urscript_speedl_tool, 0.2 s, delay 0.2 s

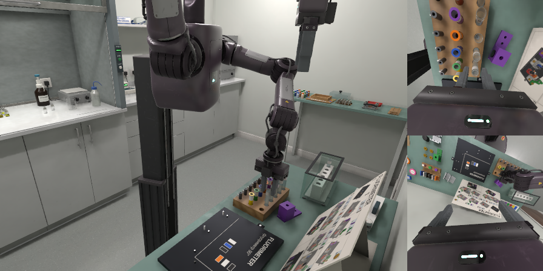R 212 53 551, 0 100 0, 29 0 96, 110. L 251 536 776, 0 100 0, 74 0 -67, 29. Base. Camera 639, 1 38 92, 100 -2 0

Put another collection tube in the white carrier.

speedl(in_tool([0.000, 0.000, 0.000, 0.00, 0.00, 0.00]), a=5) # right
rq_move(0) # right
speedl(in_tool([0.000, -0.001, 0.004, 0.00, 0.00, 0.00]), a=5) # left
rq_move(219) # left
set_base([0.000, 0.000, 0.00])
